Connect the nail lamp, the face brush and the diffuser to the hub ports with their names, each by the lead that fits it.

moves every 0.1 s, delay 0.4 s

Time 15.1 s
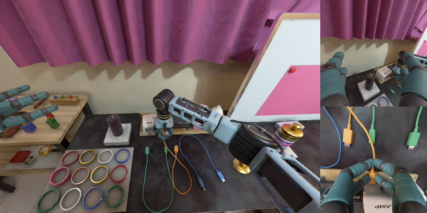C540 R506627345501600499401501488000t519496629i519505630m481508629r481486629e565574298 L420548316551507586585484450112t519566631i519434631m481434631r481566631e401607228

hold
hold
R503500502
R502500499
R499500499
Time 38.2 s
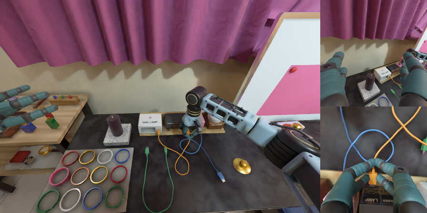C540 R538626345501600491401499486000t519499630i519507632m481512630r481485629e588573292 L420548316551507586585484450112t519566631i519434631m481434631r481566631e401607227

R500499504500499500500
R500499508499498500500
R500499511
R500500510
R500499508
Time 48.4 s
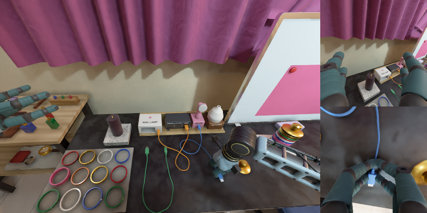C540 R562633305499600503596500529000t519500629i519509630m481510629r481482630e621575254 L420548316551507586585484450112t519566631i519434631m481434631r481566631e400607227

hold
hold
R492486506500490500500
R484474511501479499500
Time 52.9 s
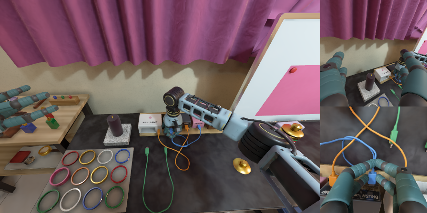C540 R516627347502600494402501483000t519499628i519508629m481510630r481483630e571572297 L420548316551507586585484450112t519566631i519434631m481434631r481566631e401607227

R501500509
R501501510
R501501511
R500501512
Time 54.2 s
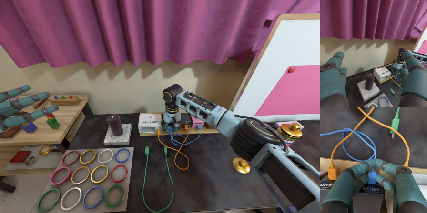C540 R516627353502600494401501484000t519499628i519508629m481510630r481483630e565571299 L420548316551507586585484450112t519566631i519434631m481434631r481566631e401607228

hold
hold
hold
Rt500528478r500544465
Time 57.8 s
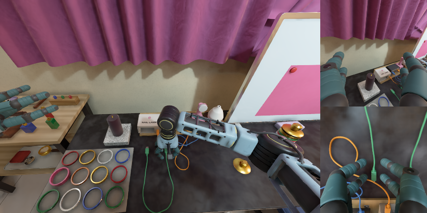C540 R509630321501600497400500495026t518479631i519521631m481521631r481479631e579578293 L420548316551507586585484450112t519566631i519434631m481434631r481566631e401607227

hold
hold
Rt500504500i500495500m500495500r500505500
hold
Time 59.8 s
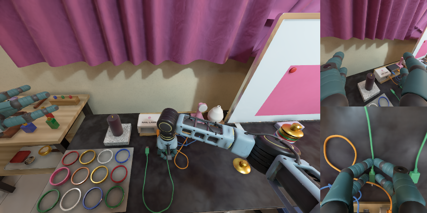C540 R509634323501600498400501495000t518494632i519506632m481511631r481483631e578580293 L420548316551507586585484450112t519566631i519434631m481434631r481566631e401607227

R502492498t500535472i500453452m500455458r500547460
R501484499
R501478499t500533474
R501482499
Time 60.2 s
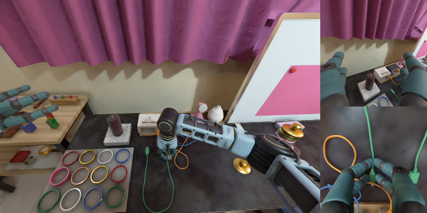C540 R509634323501600497400500495000t518495631i519505632m481509631r481485631e578580293 L420548316551507586585484450112t519566631i519434631m481434631r481566631e401607227

hold
hold
hold
hold
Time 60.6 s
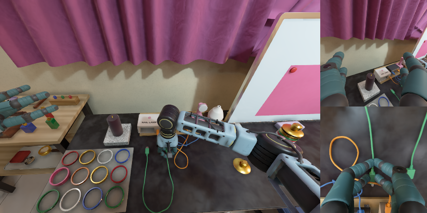C540 R509628323501600497400500495000t518497630i519505632m481508630r481486631e579578293 L420548316551507586585484450112t519566631i519434631m481434631r481566631e401607227

R502498480501500501500e510499497
R506496462503500502500
R518489449508500505500
R531481451512500507500
R546474469517500508500
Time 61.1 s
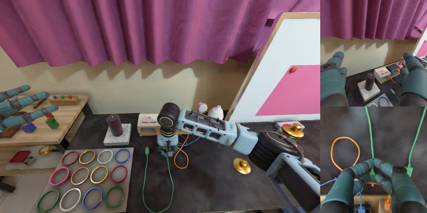C540 R509627323501600497400500495000t518497630i519505632m481508630r481486631e579577293 L420548316551507586585484450112t519566631i519434631m481434631r481566631e401607227

R556472490520500507500
R563475508520500504500
R567482518517500500500
R568489523512500496500
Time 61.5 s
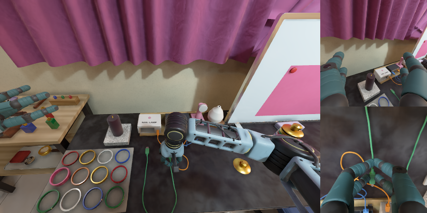C540 R515624308495600507400495495000t518497630i519505632m481508630r481486631e595577286 L420548316551507586585484450112t519566631i519434631m481434631r481566631e401607227

R568494526505500493500
R568498528496500492500
R567499531487500491500
R565502535480500493500
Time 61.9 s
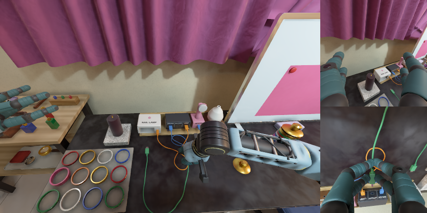C540 R532616310490596526401491493000t518497630i519505632m481508630r481486631e611572275 L420548316551507586585484450112t519566631i519434631m481434631r481566631e401607227

R562506539476500495500
R555513544476500498500
R546520547478500500500
R531526544485500500500e473507535
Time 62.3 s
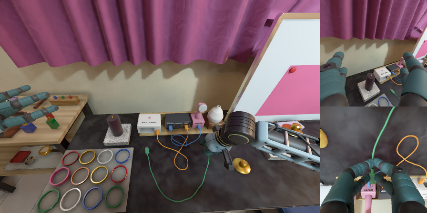C540 R557615321498597523400500493000t518497630i519505632m481508630r481486631e620566264 L420548316551507586585484450112t519566631i519434631m481434631r481566631e401607227

R517527537492500500500e475506530
R506519524
R501510512500500499500
hold
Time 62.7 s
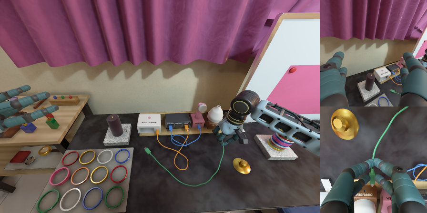C540 R573619333500600499400500493000t518497630i519505632m481508630r481486631e616566270 L420548316551507586585484451112t519566631i519434631m481434631r481566631e400607227

hold
hold
hold
hold
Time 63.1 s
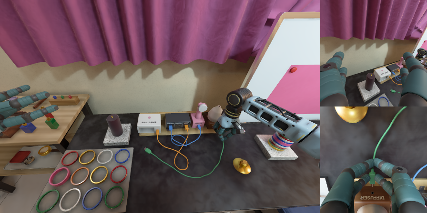C540 R578626342500600491400499493000t518497630i519505632m481508630r481486631e610568277 L420548316551507586585484451112t519566631i519434631m481434631r481566631e400607227

hold
R499499500
hold
hold
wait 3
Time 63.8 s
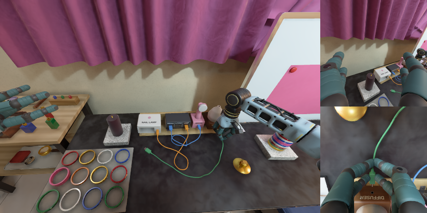C540 R578626343500600492400500493000t518497630i519505632m481508630r481486631e609568278 L420548316551507586585484450112t519566631i519434631m481434631r481566631e400607227

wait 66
R501500504500499500500
R501500508
R501500511
R500499510
R500499508
R500499507
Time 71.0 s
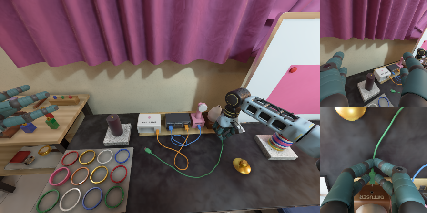C540 R578626343500600491400500492000t518497630i519505632m481508630r481486631e608568279 L420548316551507586585484450112t519566631i519434631m481434631r481566631e400607227

R500500507
R499500508
R499500509
R499500510
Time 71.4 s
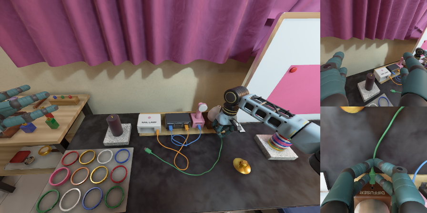C540 R578626347500600491400500492000t518497630i519505632m481508630r481486631e607568280 L420548316551507586585484450112t519566631i519434631m481434631r481566631e400607227

R499500512
R499500512r500546461
R500500511
hold
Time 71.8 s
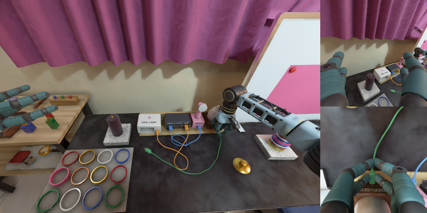C540 R578626349500600491400500492000t518497630i519505632m481508630r481486631e604568283 L420547316551507586585484450112t519566631i519434631m481434631r481566631e400607227

R500500507501500500500
hold
hold
hold
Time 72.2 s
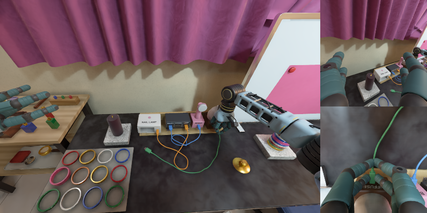C540 R578626352501600490400500492000t518497630i519505632m481508630r481486631e602568285 L420547316551507586585484450112t519566631i519434631m481434631r481566631e400607228

R500500503
R501500500
R501500498
R501500497
hold
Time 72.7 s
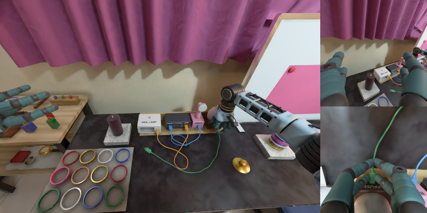C540 R577626352501600490400500492000t518497630i519505632m481508630r481486631e602568286 L420547316551507586585484450112t519566631i519434631m481434631r481566631e400607228

hold
hold
R500500499
hold
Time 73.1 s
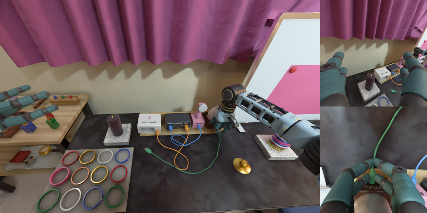C540 R578626350501600491400500492000t518497630i519505632m481508630r481486631e603568284 L420548316551507586585484450112t519566631i519434631m481434631r481566631e400607227

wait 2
Ri500454453m500456459
Rt501523484i500462469m500464473r500538474
Rt501503495i500487490m500487492r500517492
Rt500488500i500509499m500506500r500499500
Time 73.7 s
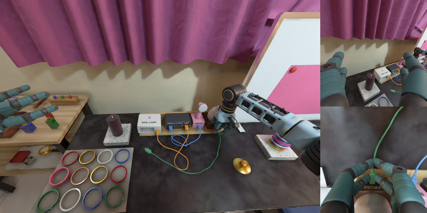C540 R578626350501600491400500492000t518497630i519505632m481508630r481486631e604568283 L420548316551507586585484450112t519566631i519434631m481434631r481566631e400607227

Rt500488501i500512500m500509501r500497501
Ri500512501m500509501r500496501
Rt500495501
Rm500502500
R500497498r500500499
R499485495500499500500m500499500
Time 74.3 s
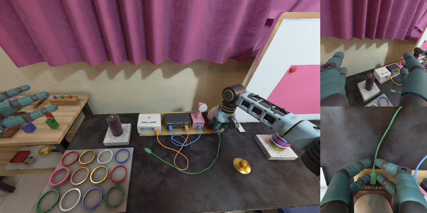C540 R578626350501600491400500492010t518486631i519512631m481514631r481485631e604568283 L420548316551507586585484450112t519566631i519434631m481434631r481566631e400607227

R494472490502498500500t500494500i500506500m500505500r500495500
R476467484507493500500t500493500r500494500
R457471479514489500500i500506500m500505500r500494500
R441483476521484500500i500503500
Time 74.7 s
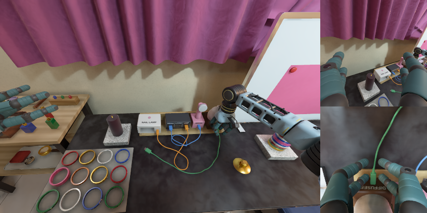C540 R577625349501600491400500492018t519483631i519517631m481518631r481483631e604568282 L420548316551507586585484450112t519566631i519434631m481434631r481566631e400607227

R433492476527481501500e512502487
R429498476528478502500
R428501476526476503500
R428502477518474502500
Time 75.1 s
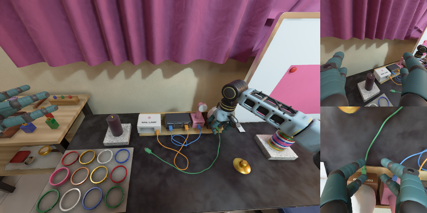C540 R569616345501600501401502484030t519477631i519523631m481523631r481478631e608566280 L420548316551507586585484450112t519566631i519434631m481434631r481566631e400607227

R427502478509474501500
R427502480498474498500
R428501481488475495500
R428501482481476492500
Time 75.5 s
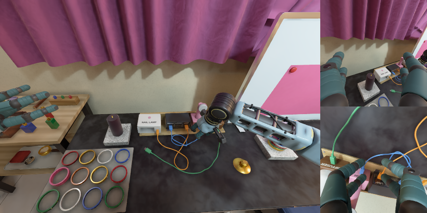C540 R546615339497595531408509462031t519476631i519523631m481523631r481476631e610567277 L420547316551507586585484450112t519566631i519434631m481434631r481566631e400607227

R428501482478477490500
R428503481479479489500
R431506481482482490500e417494523
R445514484488487493500
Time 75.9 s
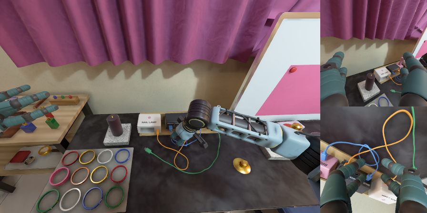C540 R523616332491596526423510437031t519476631i519523631m481523631r481476631e600570286 L420548316551507586585484451112t519566631i519434631m481434631r481566631e400607227

R461520488493491496500
R480518493
hold
R498504498
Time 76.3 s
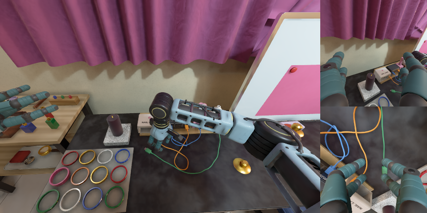C540 R498619326502600500442501419031t519476631i519523631m481523631r481476631e568569298 L420548316551507586585484451112t519566631i519434631m481434631r481566631e401607227

hold
hold
hold
R501499500
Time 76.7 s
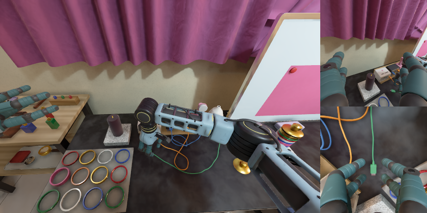C540 R492623324503600497445500416031t519476631i519523631m481523631r481476631e562570298 L420548316551507586585484450112t519566631i519434631m481434631r481566631e401607227

R501501500
R502510500501501500500
R502519500
R502524500
R502524500501501501500
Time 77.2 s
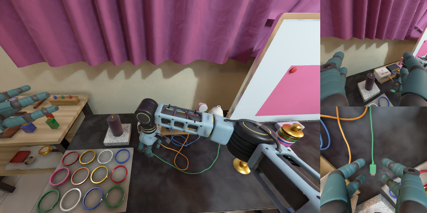C540 R492624324503600498445500416031t519476631i519523631m481523631r481476631e562570298 L420548316551507586585484450112t519566631i519434631m481434631r481566631e401607227

R501520500
R501515500
R501509499
R501504499
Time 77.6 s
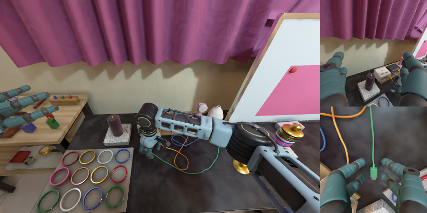C540 R492629324503600498444500417031t519476631i519523631m481523631r481476631e562573298 L420548316551507586585484450112t519566631i519434631m481434631r481566631e401607227

hold
Rt500505500i500495500m500495500r500504500
hold
Rt500505500i500495500
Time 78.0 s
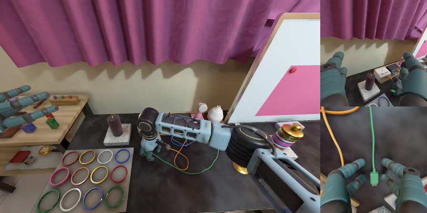C540 R492634325502600499444500417031t519476631i519523631m481523631r481476631e562575297 L420548316551507586585484450112t519566631i519434631m481434631r481566631e401607227

Rt500505500i500494500m500495500r500504500
Rt500505500i500495500m500495500r500504500
Rt500505500i500495500m500495500r500504500
Rt500505500i500495500m500495500r500504500
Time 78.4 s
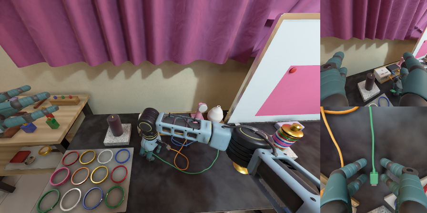C540 R492634325502600499444500417023t519480631i519520631m481522631r481479631e563575297 L420548316551507586585484450112t519566631i519434631m481434631r481566631e401607227

Rt500505500i500495500m500494500r500504500
Rt500505500i500495500r500504501
Rt500505500i500495500m500499500r500504501
Rt500505500i500495500r500505500
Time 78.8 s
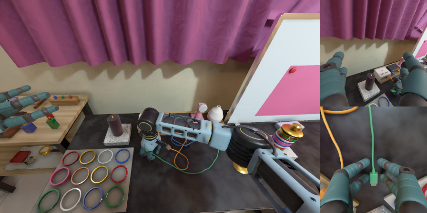C540 R492634325501600499444500417012t519486631i519514631m481521631r481483631e563575297 L420548316551507586585484450112t519566631i519434631m481434631r481566631e401607227

Rt500505500i500495500r500506500
Rr500506500
Rt500506500i500494500r500501500
Rt500506499i500493499
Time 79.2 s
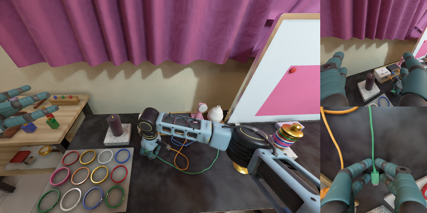C540 R492634325501600499444500417001t519492631i519509631m481520632r481487631e563575297 L420548316551507586585484450112t519566631i519434631m481434631r481566631e401607227

Rt500515492i500478488m500477491r500521489
Rt500528481i500461470m500459476r500539473
Rt500535471i500452452m500450460r500548456
Ri500453452
Rt500533473
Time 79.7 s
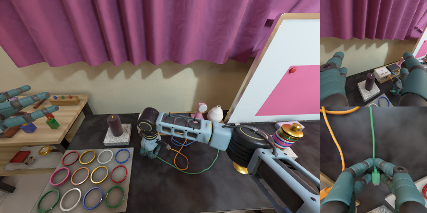C540 R492634325502600499444500417000t518494633i519507633m481521632r481488632e563575297 L420548316551507586585484450112t519566631i519434631m481434631r481566631e401607227

hold
hold
R502501500
R503497500
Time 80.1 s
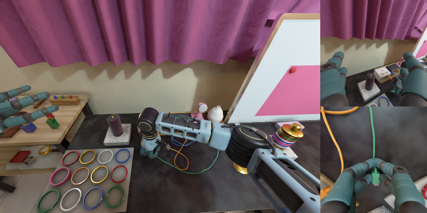C540 R492634325502600499444500417000t518498630i519506632m481518631r481491631e562575297 L420548316551507586585484450112t519566631i519434631m481434631r481566631e401607227

R505492500
R506484500
R507478500
R506482500
hold
R502496500
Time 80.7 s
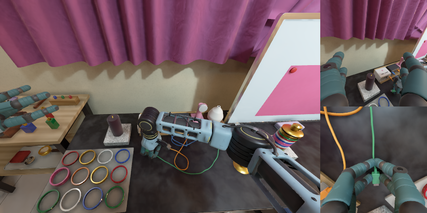C540 R493632325502600499444500417000t518498630i519506632m481518631r481491631e563574297 L420548316551507586585484450112t519566631i519434631m481434631r481566631e401607227

hold
hold
hold
hold
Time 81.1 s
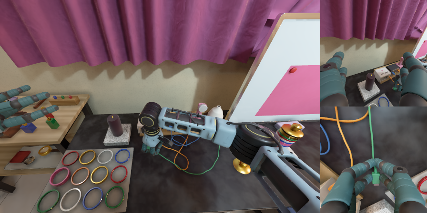C540 R495628325502600499444500417000t518498630i519506632m481518631r481491631e565573297 L420548316551507586585484450112t519566631i519434631m481434631r481566631e401607227

hold
R502500499
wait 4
R513488505500506500500
R527477510500514500500
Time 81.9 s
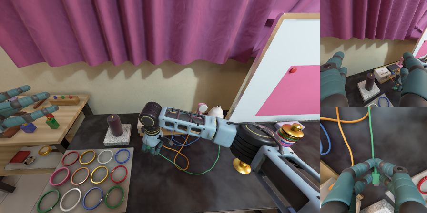C540 R495628325502600499444500417000t518498630i519506632m481518631r481491631e565573297 L420548316551507586585484450112t519566631i519434631m481434631r481566631e401607227

R541470517499527500500
R549473519499537501500e536489497
R553483522499545500500
R554493522499547500500
R554505524498547500500
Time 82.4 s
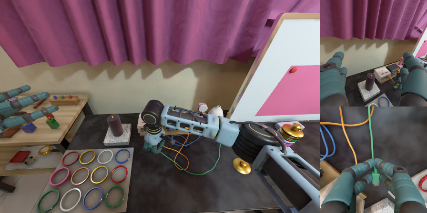C540 R498625326502600499439500421000t518498630i519506632m481518631r481491631e568572298 L420548316551507586585484450112t519566631i519434631m481434631r481566631e401607227

R551514526498543500500
R538521528498533499500
R523523527499521499500
R510517519
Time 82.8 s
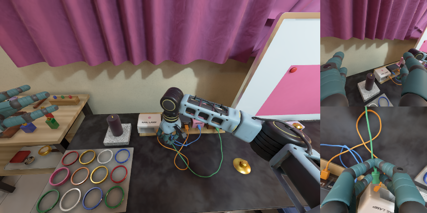C540 R514618333501600497410499455000t518498630i519506632m481518631r481491631e580569296 L420548316551507586585484450112t519566631i519434631m481434631r481566631e401607227

R504510510
hold
hold
hold
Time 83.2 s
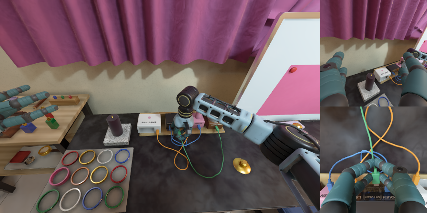C540 R527623342499600495400499495000t518498630i519506632m481518631r481491631e585571293 L420548316551507586585484450112t519566631i519434631m481434631r481566631e400607227

hold
R500499503
R500499507501499501500
R500499509
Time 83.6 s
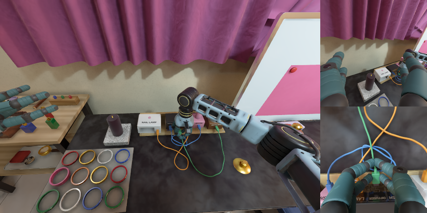C540 R529626345499600495400499498000t518498630i519506632m481518631r481491631e584572294 L420548316551507586585484450112t519566631i519434631m481434631r481566631e401607227

R500499509
R500499508
R500499507
R500500507
R500500507
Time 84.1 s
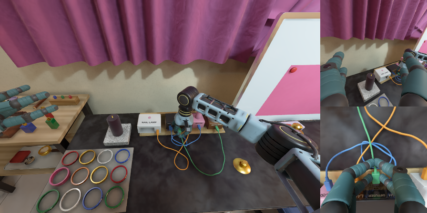C540 R528626347499600496400499498000t518498630i519506632m481518631r481491631e583572294 L420548316551507586585484450112t519566631i519434631m481434631r481566631e401607227

R500500508
R500500509
R500500511
R500500511
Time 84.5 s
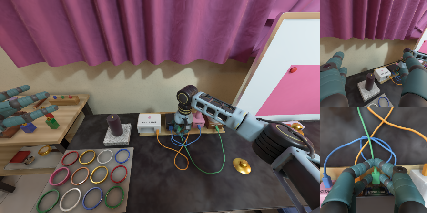C540 R528626350499600495400498497000t518498630i519506632m481518631r481491631e580571295 L420548316551507586585484450112t519566631i519434631m481434631r481566631e401607227

R500500509
hold
hold
hold
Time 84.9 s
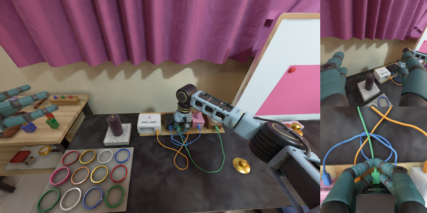C540 R528626352499600495400498497000t518498630i519506632m481518631r481491631e578571296 L420548316551507586585484450112t519566631i519434631m481434631r481566631e400607228

R501500503
R501500500
R501500498
R501500498
R501500498
